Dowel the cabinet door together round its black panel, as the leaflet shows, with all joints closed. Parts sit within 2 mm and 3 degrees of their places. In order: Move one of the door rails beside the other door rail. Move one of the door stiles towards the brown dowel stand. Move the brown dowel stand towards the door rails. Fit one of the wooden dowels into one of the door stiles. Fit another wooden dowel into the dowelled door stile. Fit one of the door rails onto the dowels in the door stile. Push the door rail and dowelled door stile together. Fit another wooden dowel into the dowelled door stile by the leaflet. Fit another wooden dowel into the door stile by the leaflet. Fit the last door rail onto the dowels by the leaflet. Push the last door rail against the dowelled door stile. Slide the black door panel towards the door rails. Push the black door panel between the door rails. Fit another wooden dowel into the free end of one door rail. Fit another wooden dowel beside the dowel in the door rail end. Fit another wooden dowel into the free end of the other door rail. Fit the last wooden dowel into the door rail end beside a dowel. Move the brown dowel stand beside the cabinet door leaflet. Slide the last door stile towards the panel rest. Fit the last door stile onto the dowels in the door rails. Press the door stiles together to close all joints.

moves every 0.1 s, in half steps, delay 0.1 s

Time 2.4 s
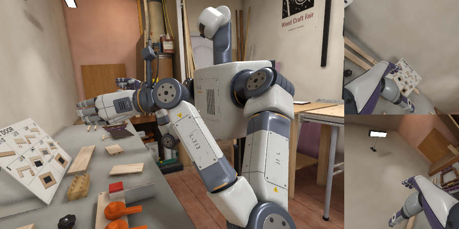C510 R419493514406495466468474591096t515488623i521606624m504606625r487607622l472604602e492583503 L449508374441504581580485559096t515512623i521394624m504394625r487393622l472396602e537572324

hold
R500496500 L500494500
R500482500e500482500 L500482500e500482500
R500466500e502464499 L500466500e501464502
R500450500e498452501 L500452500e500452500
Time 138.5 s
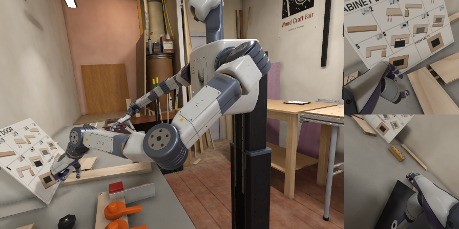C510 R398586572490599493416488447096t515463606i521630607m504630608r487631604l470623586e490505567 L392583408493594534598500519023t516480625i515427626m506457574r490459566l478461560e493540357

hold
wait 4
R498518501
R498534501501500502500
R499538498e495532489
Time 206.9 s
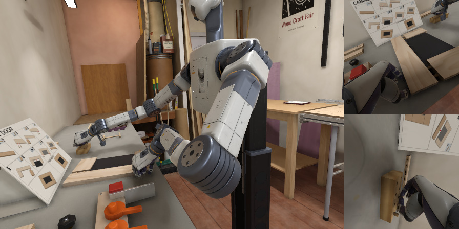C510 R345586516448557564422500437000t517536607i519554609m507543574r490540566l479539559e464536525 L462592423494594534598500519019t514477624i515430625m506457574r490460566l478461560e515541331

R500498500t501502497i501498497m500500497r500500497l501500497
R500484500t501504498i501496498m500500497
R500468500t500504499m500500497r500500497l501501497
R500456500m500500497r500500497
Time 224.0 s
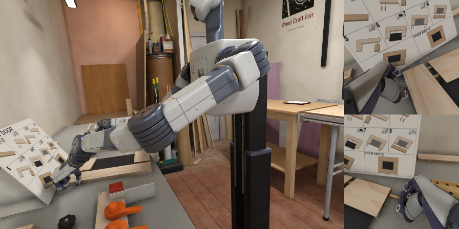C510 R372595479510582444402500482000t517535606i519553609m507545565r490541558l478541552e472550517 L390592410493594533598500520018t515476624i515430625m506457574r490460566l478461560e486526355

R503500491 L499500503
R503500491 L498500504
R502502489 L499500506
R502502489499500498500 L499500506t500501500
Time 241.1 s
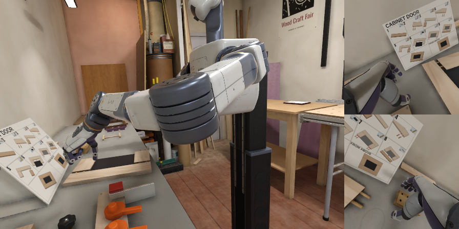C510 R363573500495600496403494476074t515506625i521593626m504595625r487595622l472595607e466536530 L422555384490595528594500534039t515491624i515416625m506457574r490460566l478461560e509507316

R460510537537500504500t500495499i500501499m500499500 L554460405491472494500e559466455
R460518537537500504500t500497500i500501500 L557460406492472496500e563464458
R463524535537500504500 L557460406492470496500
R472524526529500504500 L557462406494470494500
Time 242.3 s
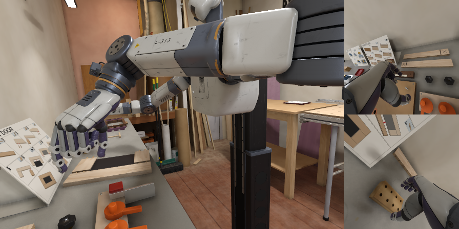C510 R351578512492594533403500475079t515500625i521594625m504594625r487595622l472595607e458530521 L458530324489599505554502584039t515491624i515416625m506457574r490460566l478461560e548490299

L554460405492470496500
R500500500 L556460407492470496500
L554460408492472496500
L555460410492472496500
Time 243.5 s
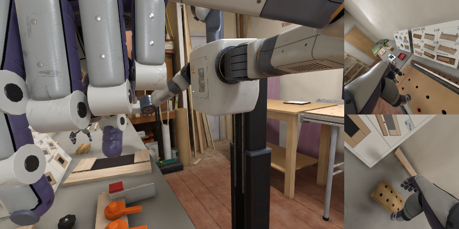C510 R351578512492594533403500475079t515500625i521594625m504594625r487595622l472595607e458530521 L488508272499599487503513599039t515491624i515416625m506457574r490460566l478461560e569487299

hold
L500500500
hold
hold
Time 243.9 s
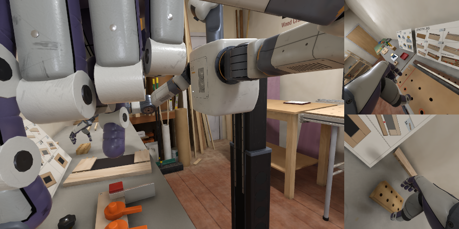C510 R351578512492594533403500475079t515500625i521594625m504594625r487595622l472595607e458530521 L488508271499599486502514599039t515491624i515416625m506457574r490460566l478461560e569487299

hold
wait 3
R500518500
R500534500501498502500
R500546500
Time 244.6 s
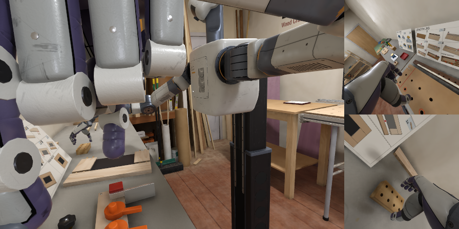C510 R351582512491594533403500474079t515500625i521594625m504594625r487595622l472595607e458531521 L488508271499599486502514599039t515491624i515416625m506457574r490460566l478461560e569487299

R500544500
R500536500
R500524500
hold
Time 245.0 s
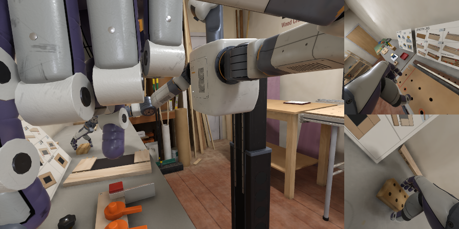C510 R351589512491594533403500474079t515500625i521594625m504594625r487595622l472595607e458533518 L488508271499599486502514599039t515491624i515416625m506457574r490460566l478461560e569487299

R500504500
hold
Rt500511500i500488500m500488500r500489500l500490502
Rl500489502
Rt500510500i500489500m500488500r500489500
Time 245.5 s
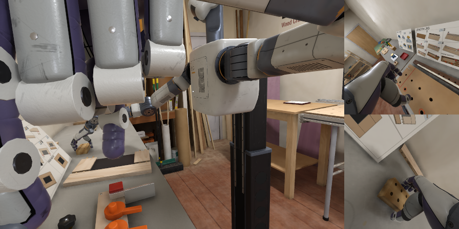C510 R351589512491594533403500474068t515505625i521588626m504588625r487589622l472589609e458533518 L488508271499599486502514599039t515491624i515416625m506457574r490460566l478461560e569487299

Rt500508500m500495500l500494500
Rt500498500i501500500m500500499r500494500l500495500
Rt500511499i500495499m500498499
Rt501524497i500488499m500494499r500497499
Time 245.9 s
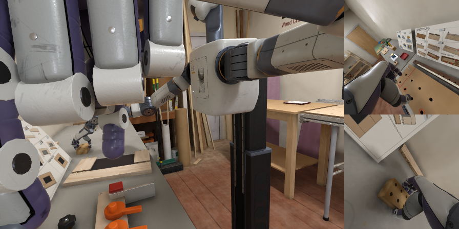C510 R351589512491594533404500474059t515509625i521582626m504582625r487581622l472580609e458533518 L488508271499599486502514599039t515491624i515416625m506457574r490460566l478461560e569487299

Rt502533494i499483498m500491499r501495499
R500492500
R500476500t502533492i499480497m500488498l500497500
R500462500t501532493i500481497
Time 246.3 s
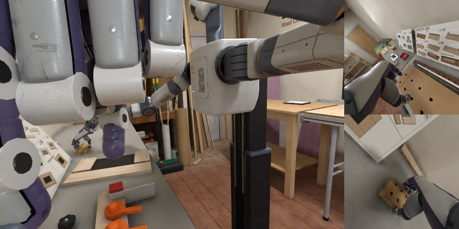C510 R351588512491594533404500474054t516512625i521581625m504581625r488581622l472579609e459533519 L488508271499599486502514599039t515491624i515416625m506457574r490460566l478461560e569487299

R500456500t500531493m501489498
R500462500t500529494i500483497m501490498
R500470500t499526495i500484498m501491499
R500482500t499524496i500486498m500492499r500496500
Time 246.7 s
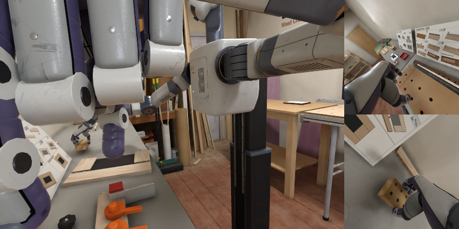C510 R351581512491594533403500474054t516511625i521581625m504581625r488580622l472577609e458531521 L488508271499599486502514599039t515491624i515416625m506457574r490460566l478461560e569487299

Rt499522497i500487499m500493499
Rt499521497i499488499
Rt499520497i499489499
hold
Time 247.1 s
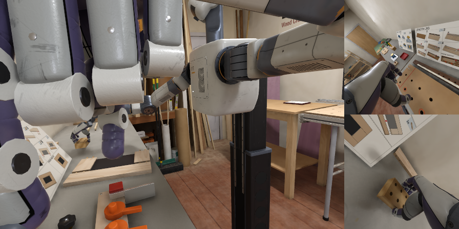C510 R351579512491594533403500474055t516511625i521581626m504581625r487580622l472577609e458531521 L488508271499599486502514599039t515491624i515416625m506457574r490460566l478461560e569487299

Rt499521497
Rt499522497i500488499
Rt499524496i500487498
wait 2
R513498472t499523497
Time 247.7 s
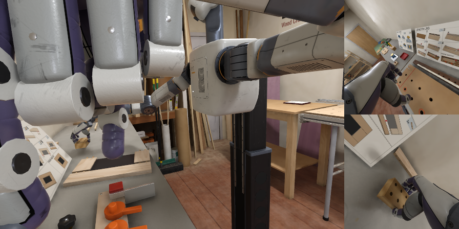C510 R351579512491594533403500474055t515511624i521580625m504581625r487580622l472577609e458531521 L488508271499599486502514599039t515491624i515416625m506457574r490460566l478461560e569487299

R524496446
R536494418
R541492407500502500500
R546492399t500525496m500492498
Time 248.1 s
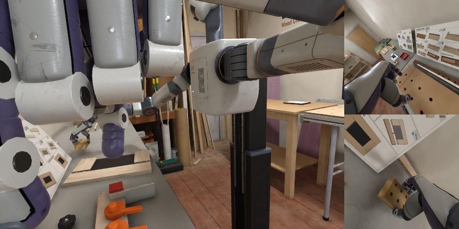C510 R357579498491594533403499474055t515511624i521580625m504580625r487580622l472577609e461536520 L488508271499599486502514599039t515491624i515416625m506457574r490460566l478461560e569487299

R546494399
R544494400499502498500
R544498400e500516464
R544496398500502500500e498514461
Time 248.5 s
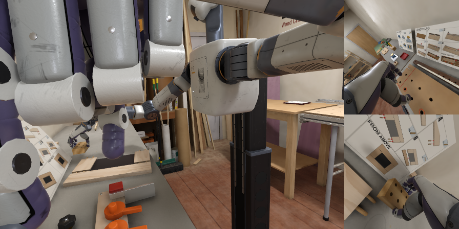C510 R366578477491594533403500476055t515511624i521580625m504580625r487580622l472577609e462540514 L488508271499599486502514599039t515491624i515416625m506457574r490460566l478461560e569487299

R544498400502502499500
R544498398
R544498400500502500500
R547500398
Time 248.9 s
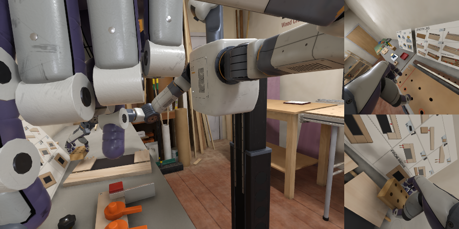C510 R375578457492594534403500477055t515511624i521580625m504580625r487580622l472577609e462543504 L488508271499599486502514599039t515491624i515416625m506457574r490460566l478461560e569487299

R546500399500502500500
R544500398
R543498399499502498500
R544502400
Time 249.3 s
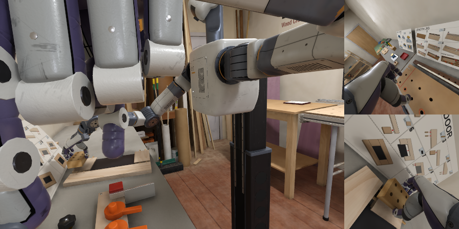C510 R384578436492594533402500478055t515511624i521580625m504580625r487580622l472577609e463545490 L488508271499599486502514599039t515491624i515416625m506457574r490460566l478461560e569487299

R545504402500502500500e504496430
R546506399
R546506399500502500500
R546510399
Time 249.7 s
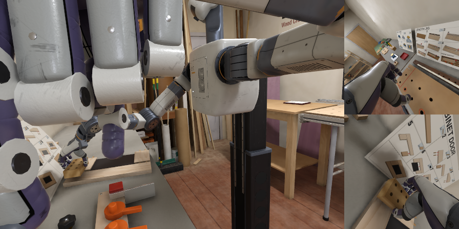C510 R392579418493594533402500479055t515511624i521580625m504580625r487580622l472577609e464544475 L488508271499599486502514599039t515491624i515416625m506457574r490460566l478461560e569487299

R546514399e504476430
R541518410e493464440
R533522427500502500500e491462451
R520530455e495474467
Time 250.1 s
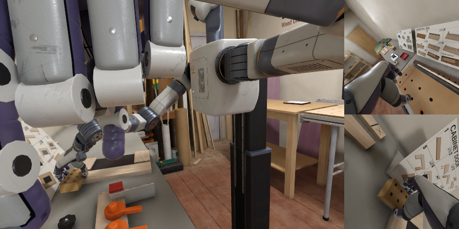C510 R401582399493594534402500480055t515511624i521580625m504580625r487580622l472577609e464539462 L488508271499599486502514599039t515491624i515416625m506457574r490460566l478461560e569487299

R508534483e494486487
R501532497e496492501
R498522501t501519498i500491499m500494499r500497499e497494502
R501512502t500506500i500497500m500498500r500499500e497498502
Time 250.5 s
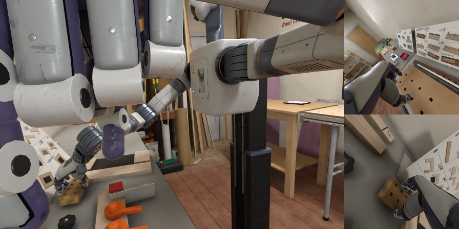C510 R402589395494594534402500480055t515511624i521580625m504580625r487580622l472577609e463536460 L488508271499599486502514599039t515491624i515416625m506457574r490460566l478461560e569487299

Rt500499500i500501500m500501500r500501500l500501500
R500500500t499497500i500503500m500503500r500504500l500504500
R500500500t500495500i500505500m500505500r500506500l500506500
Rt500488500i500513500m500513500r500513500l501515499
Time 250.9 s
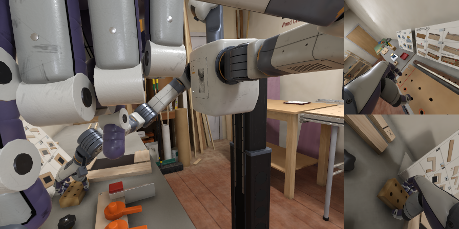C510 R402589395494594534402500480061t515507625i521583625m504583625r487584622l472581609e463536460 L488508271499599486502514599039t515491624i515416625m506457574r490460566l478461560e569488299

Rt500491500i500511500m500511500l501512499
Rt500496500l500510498
Ri500501500
Rl500502499
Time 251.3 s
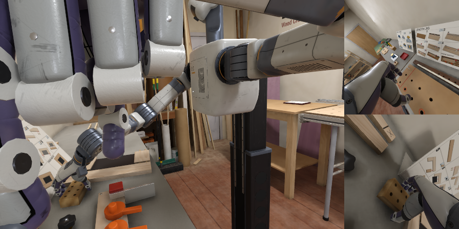C510 R402589395494594534402500480080t515499625i521594626m504594625r487594622l473593608e463536460 L488508271499599486502514599039t515491624i515416625m506457574r490460566l478461560e569488299

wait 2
R500474500e486484507
R499448503t500493500i500507500m500507500r500507500l500507497e468464521
R495428521500498500500t500491499m500509500r500509500e454454543
R493428543500494500500l499507497e453464563
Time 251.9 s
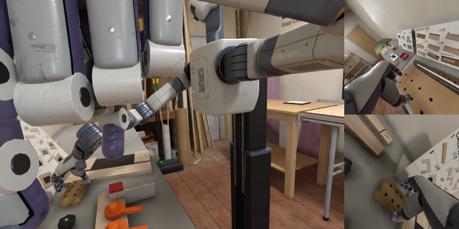C510 R402581396493594533402500480092t515493625i521600626m504600625r487600622l473598606e458531464 L488508271499599486502514599039t515491624i515416625m506457574r490460566l478461560e569487299

R491428566500492500500i500503499l499505498e459476583
R492428580500490500500
R489432587501490497500r500501500
R488434593502488499500
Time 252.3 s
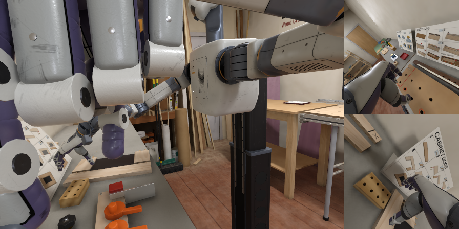C510 R400566411491594533404500473096t515491624i521603625m504603625r487603622l472601604e451527482 L488508271499599486502514599039t515491624i515416625m506457574r490460566l478461560e569487299

R487440595502488499500
R487448598500488500500e492478607
R486454601499486498500
R486454604500486500500
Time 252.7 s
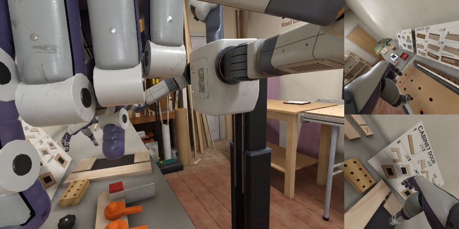C510 R398555431487594531407499464096t515491624i521603625m504603625r487604622l472601604e449523504 L488508271499599487502513599039t515491624i515416625m506457574r490460566l478461560e569488299

R488454600502488499500e516486595
R488452600502488499500
R487448598501488497500
R487444595500488500500
